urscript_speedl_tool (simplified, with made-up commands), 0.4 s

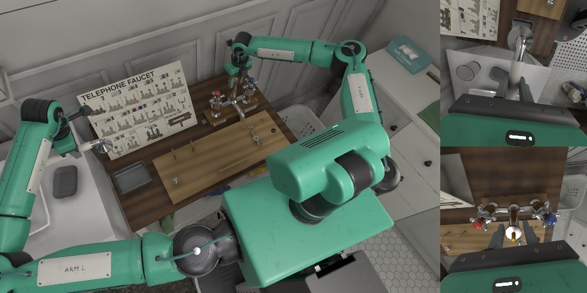R 128 926 807, -1 100 -1, 82 1 58, 40. L -405 799 388, 0 100 0, 49 0 -87, 23. Base. Camera 1141, 6 88 46, 100 -7 0

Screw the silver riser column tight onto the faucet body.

right: speedl(in_tool([-0.001, 0.001, -0.060, 0.00, 0.00, 0.00]), a=5)
right: rq_move(161)
left: speedl(in_tool([0.000, 0.000, 0.000, 0.00, 0.00, 0.00]), a=5)
left: rq_move(255)
set_base([0.000, 0.000, 0.000])
